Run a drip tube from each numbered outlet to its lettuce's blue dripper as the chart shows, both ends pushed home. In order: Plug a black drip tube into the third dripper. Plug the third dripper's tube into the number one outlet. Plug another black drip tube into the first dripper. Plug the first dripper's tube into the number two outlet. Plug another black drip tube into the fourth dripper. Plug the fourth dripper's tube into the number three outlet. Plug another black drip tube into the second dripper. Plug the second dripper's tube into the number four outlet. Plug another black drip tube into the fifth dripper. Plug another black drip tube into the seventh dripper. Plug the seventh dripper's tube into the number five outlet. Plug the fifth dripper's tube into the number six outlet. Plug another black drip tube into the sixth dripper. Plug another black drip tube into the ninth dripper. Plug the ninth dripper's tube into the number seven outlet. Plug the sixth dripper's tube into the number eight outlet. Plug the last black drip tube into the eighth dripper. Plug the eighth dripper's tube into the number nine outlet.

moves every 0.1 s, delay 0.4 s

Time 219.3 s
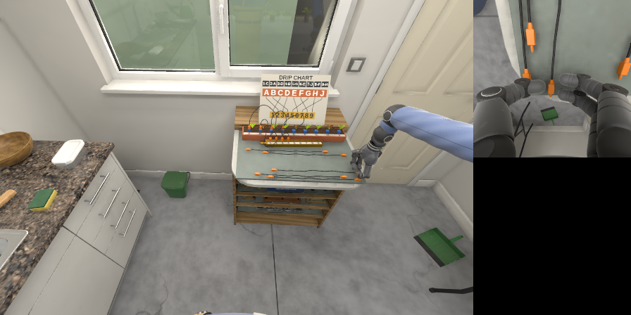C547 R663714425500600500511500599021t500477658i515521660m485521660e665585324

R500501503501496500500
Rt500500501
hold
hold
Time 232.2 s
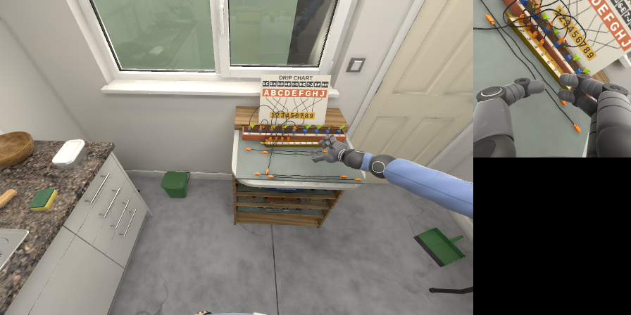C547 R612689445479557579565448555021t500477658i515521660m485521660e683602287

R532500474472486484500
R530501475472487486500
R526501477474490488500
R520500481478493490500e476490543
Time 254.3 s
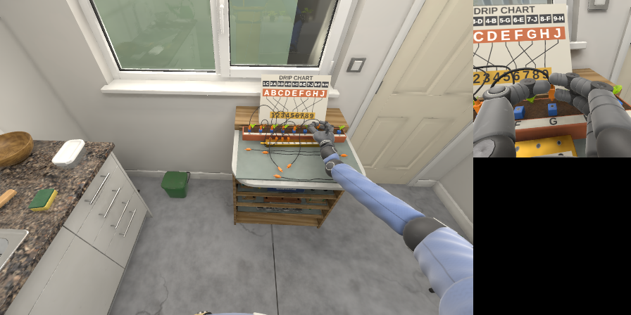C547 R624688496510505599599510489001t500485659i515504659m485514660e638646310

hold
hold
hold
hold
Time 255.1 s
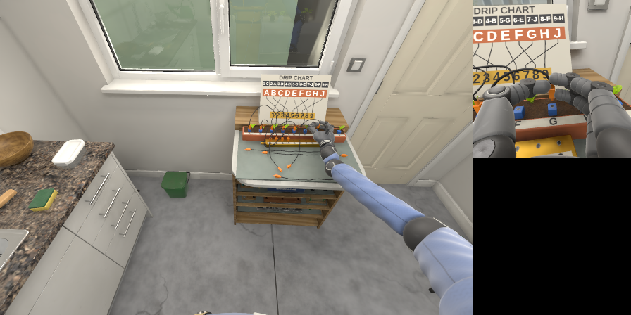C547 R624688496510505599599510489001t500485659i515504659m485514660e638646310

R498502497499503498500t500512493i500492495m500489495
R497506495499505497500t500516490i500488493m500485493
R496507498499504498500m500485492
R498505501t500516489
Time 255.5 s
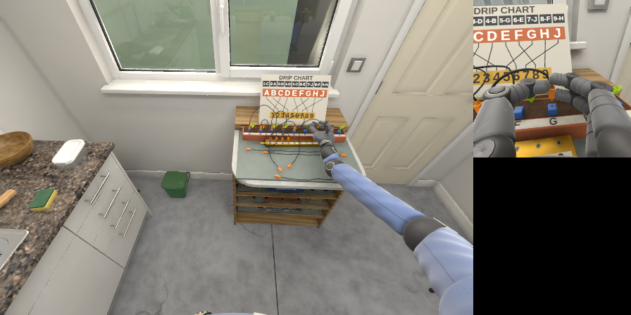C547 R624688496510505599599510489001t500485659i515504659m485514660e638646310

R500503501t500517489i500488492m500484492
R500502499500500499500t500515490i500489493m500486492e497498506
Rt500512493i500492495m500488494
Rm500489495
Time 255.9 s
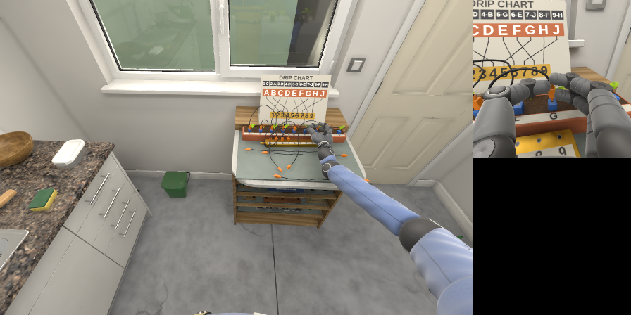C547 R623691496515506599599507485000t500486659i515504659m485514660e636647310

Rt500513492i500491495m500488494
Rt500515491i500490494m500486493
Rt500516490i500488493m500485492
R499501499t500521485i500484489m500481489
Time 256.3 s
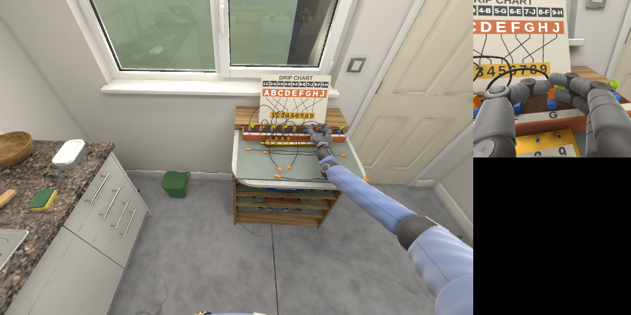C547 R624692496515506599599507484001t500486659i515503659m485514660e635647311

R499503499500500501500t500522484m500480488
R499506499i500484489m500479488
R499510499t500522484
R498512499
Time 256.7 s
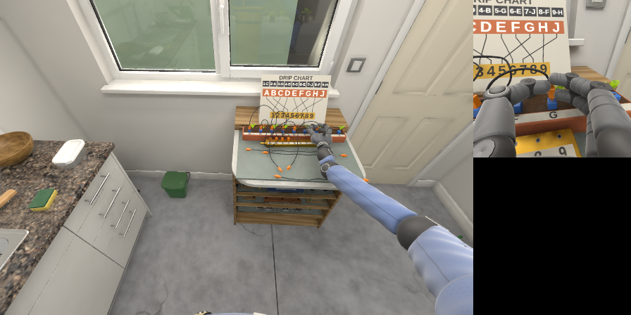C547 R624692496515506599599507484000t500486659i515503660m485514661e635647312

R498514499
R498514499
hold
R498508499
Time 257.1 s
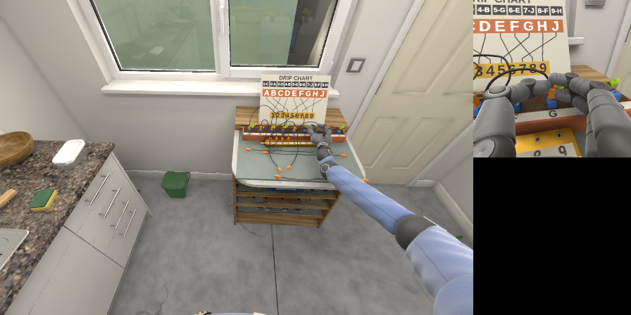C547 R624693497515506599598508484000t500486659i515503659m485514660e634648312

R498500498
R498498498
R498498498
R498498498
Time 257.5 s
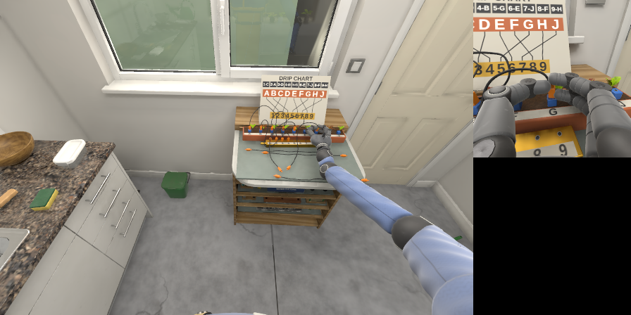C547 R625695498515506599598508484000t500486659i515503659m485514660e633648314

hold
hold
hold
hold
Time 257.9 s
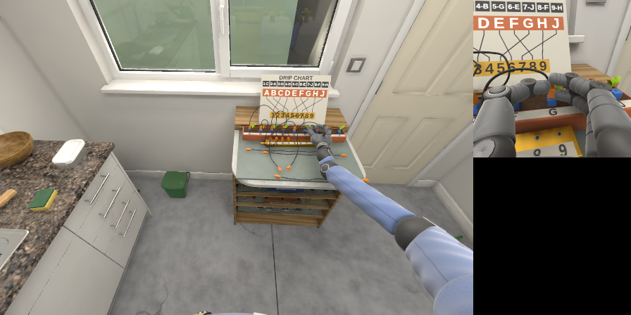C547 R624694497515507599598507484000t500486659i515503659m485514661e634648312

hold
hold
hold
hold
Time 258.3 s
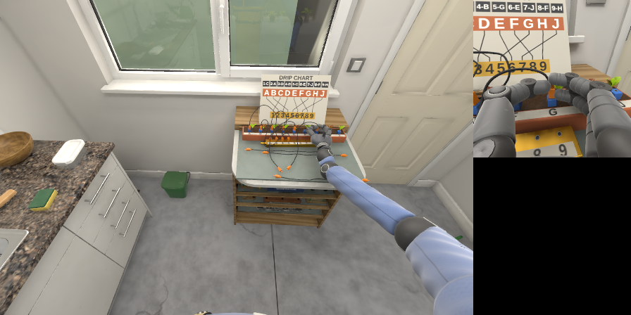C547 R624694496515507599598507484000t500486659i515503659m485514661e634648311

hold
hold
hold
hold
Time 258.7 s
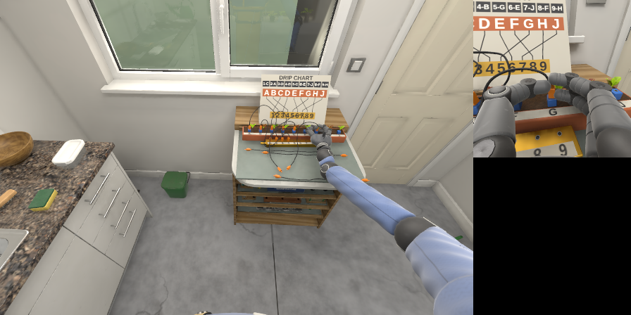C547 R624694496515507599598507484000t500486659i515503659m485514661e634648311

hold
hold
hold
hold
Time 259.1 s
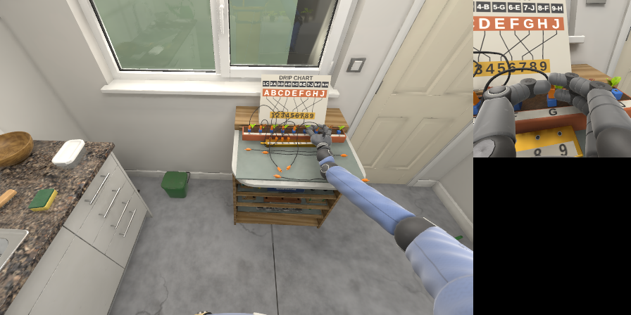C547 R624694496515507599598507484000t500486659i515503659m485514661e634648311

hold
hold
hold
hold
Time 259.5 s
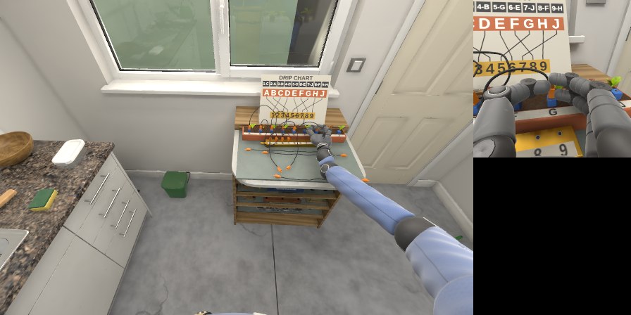C547 R624694496515507599598507484000t500486659i515503659m485514661e634648311

hold
hold
hold
hold
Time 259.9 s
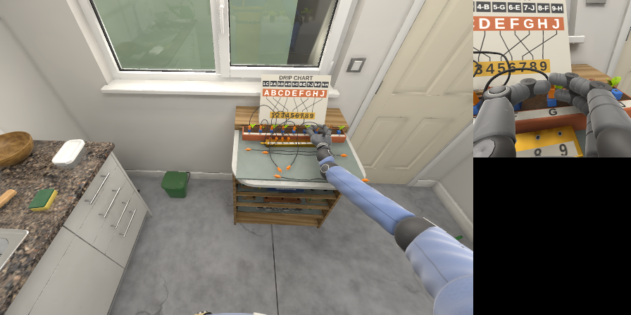C547 R624694496515507599598507484000t500486659i515503659m485514661e634648311

hold
hold
hold
hold
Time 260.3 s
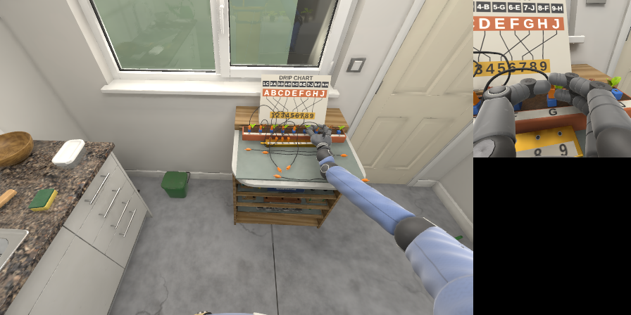C547 R624694496515507599598507484000t500486659i515503659m485514661e634648311

hold
hold
hold
hold
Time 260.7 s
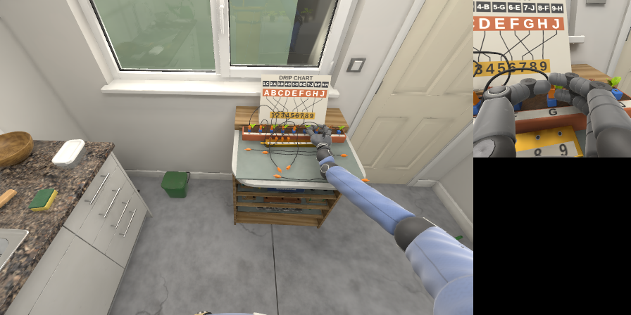C547 R624694496515507599598507484000t500486659i515503659m485514661e634648311

hold
hold
hold
hold
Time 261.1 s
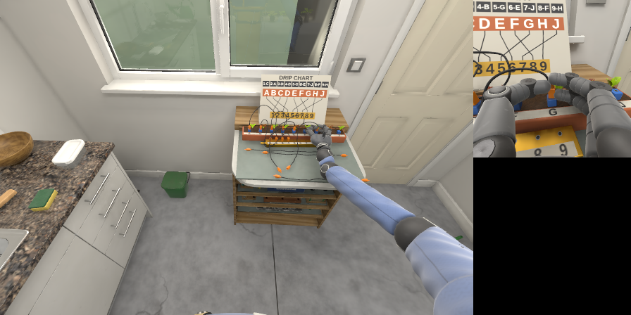C547 R624694496515507599598507484000t500486659i515503659m485514661e634648311

hold
hold
hold
hold
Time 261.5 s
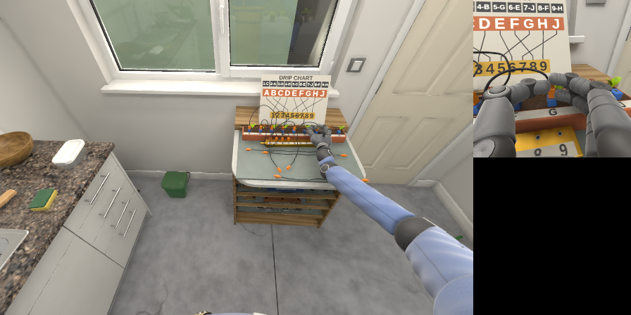C547 R624694496515507599598507484000t500486659i515503659m485514661e634648311

hold
hold
hold
hold
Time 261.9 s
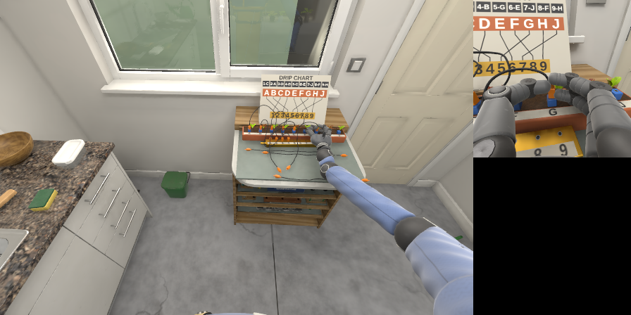C547 R624694496515507599598507484000t500486659i515503659m485514661e634648311

hold
hold
hold
hold
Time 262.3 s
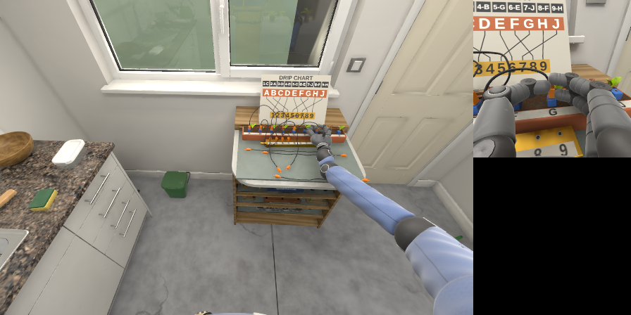C547 R624694496515507599598507484000t500486659i515503659m485514661e634648311

hold
hold
hold
hold
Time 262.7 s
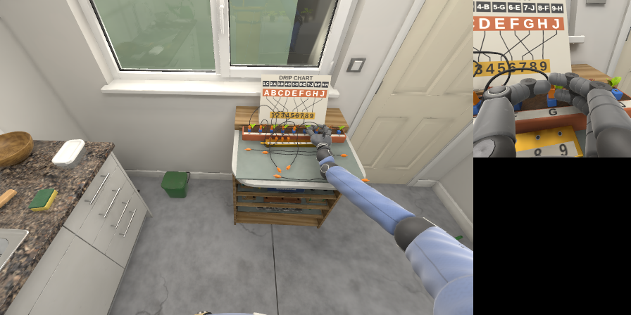C547 R624694496515507599598507484000t500486659i515503659m485514661e634648311

hold
hold
hold
hold
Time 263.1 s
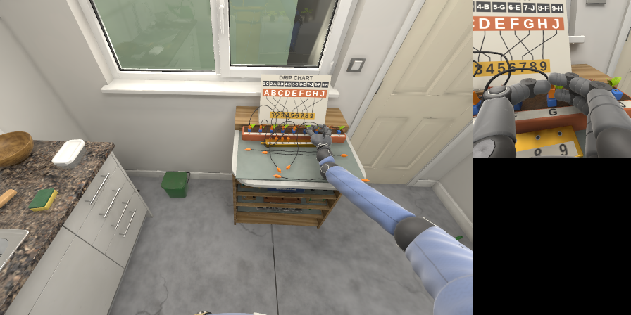C547 R624694496515507599598507484000t500486659i515503659m485514661e634648311

hold
hold
hold
hold
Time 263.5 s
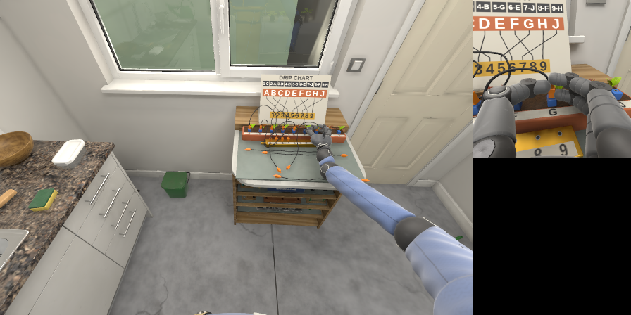C547 R624694496515507599598507484000t500486659i515503659m485514661e634648311

hold
hold
hold
Ri500484489
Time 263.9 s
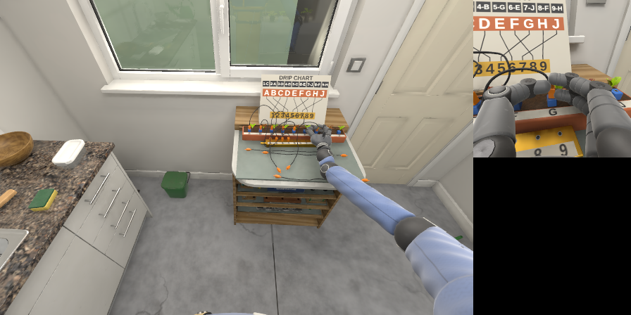C547 R624694496515507599598507484000t500486659i515503659m485514661e634648311

Rt500517488i500490492m500485491
Rt500504496i500505498m500496496
Rt500493499i500516500m500506499
Rt500491500i500517501m500507500
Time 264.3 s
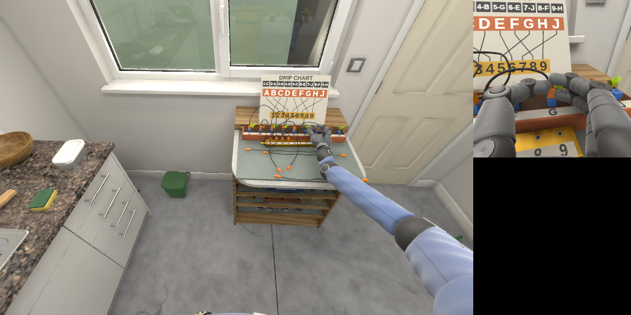C547 R624694496515507599598507484000t500486659i515503659m485514661e634648311

Rt500491502i500515502m500507501
Rt500495501i500506501m500504501
Rt500499500m500501500
Ri500499500
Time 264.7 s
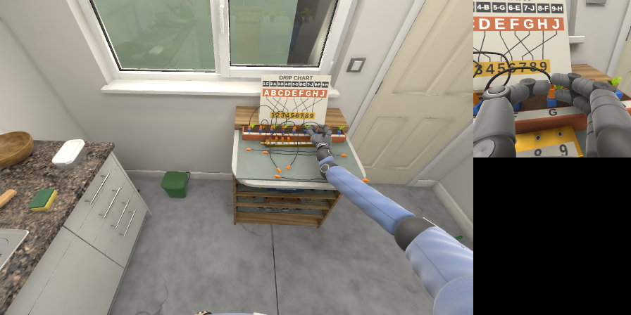C547 R624694496515507599598508484005t500485658i515509658m485515660e634648311

R499496496t500501500
R498495492
R497495484e509500491
R496494477e514500485
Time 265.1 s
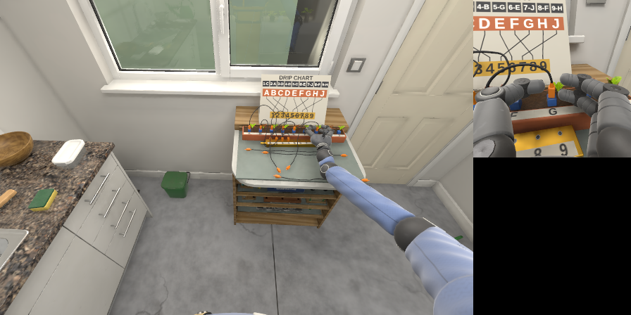C547 R624694496515507599598508484023t500476659i515522660m485522660e634648311

R495492467e519501476
R492493458e522502470
R491492452499499500500e527498466
R488490452497497500500e530493466
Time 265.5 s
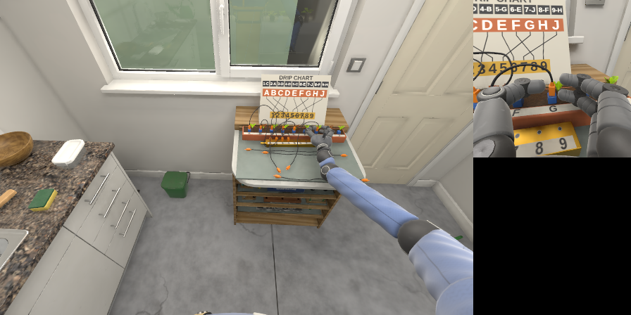C547 R623694493515507599598508484022t500477659i515521660m485521660e637648308

R483485457491493501500e539479469
R479483464485489502500e546464475
R479481474481485501500
R479485482479483500500
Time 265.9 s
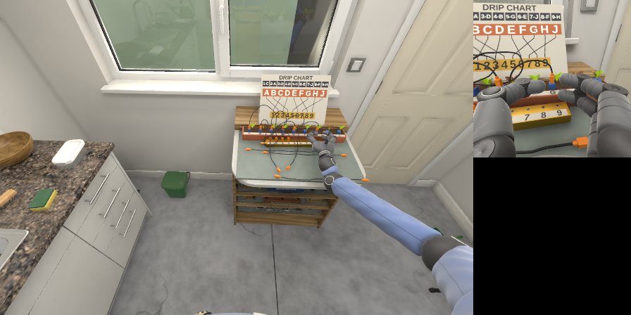C547 R620691476515508599598508484022t500477659i515521660m485521660e648648295

R480486486478481499500
R481487488478477494500
R483488489479473488500
R485491489482470481500e507460532
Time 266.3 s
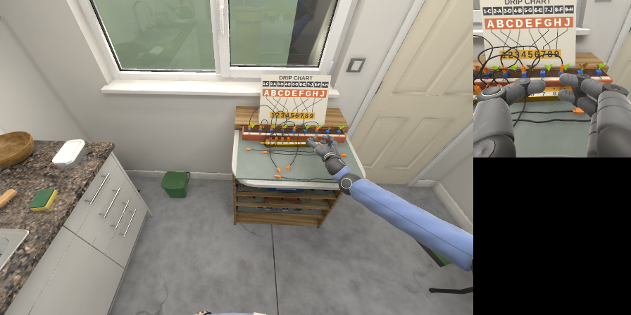C547 R613687462504523597600508494022t500477659i515521660m485521660e665635285

R487493490487468476500e501464536
R488494493491466473500e495469538
R488495494493464471500e490473541
R488496495494464471500e485475544
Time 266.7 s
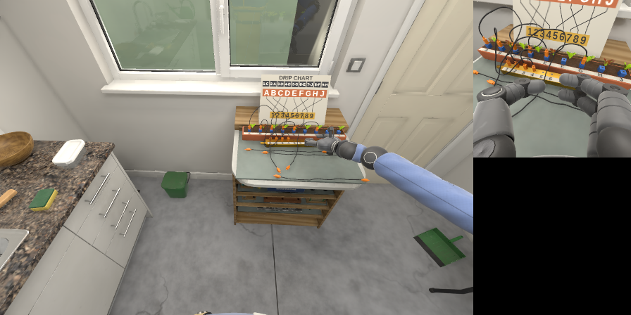C547 R603682455478555581597501526022t500477659i515521660m485521660e674618289

R488496495493464473500e481476545
R488496495493463474500e476475549
R489497495492462474500
R489498496491462475500
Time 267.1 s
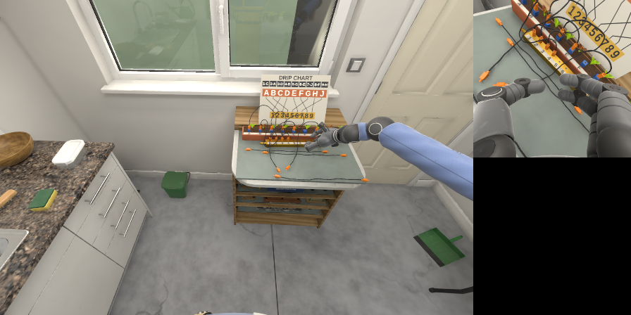C547 R598682451470575559568474569022t500477659i515521660m485521660e673605303

R488497496490462477500
R488498496489461479500
R488498496489460481500
R489499496490459484500e457478544
